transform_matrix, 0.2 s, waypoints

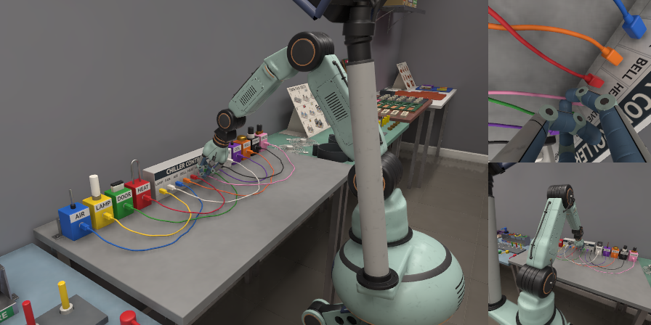R 558 1 863, 47 1 -88, 88 0 47, 14, tips 0 28 102, 8 -3 144, -8 -2 144. Base. Camera -253 933 1354, 53 -77 -34, -82 -57 1
matrix: -0.006 0.883 0.470 0.558 1.000 0.002 0.008 0.001 0.006 0.470 -0.883 0.863; gripper: 0.014; thumb: 0.000 0.028 0.102; index: 0.008 -0.003 0.144; middle: -0.008 -0.002 0.144
base: 0.000 0.000 0.000

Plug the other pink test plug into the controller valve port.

matrix: -0.004 0.880 0.476 0.571 1.000 0.001 0.008 0.001 0.007 0.476 -0.880 0.863; index: -0.008 0.002 0.138; middle: 0.008 0.000 0.137
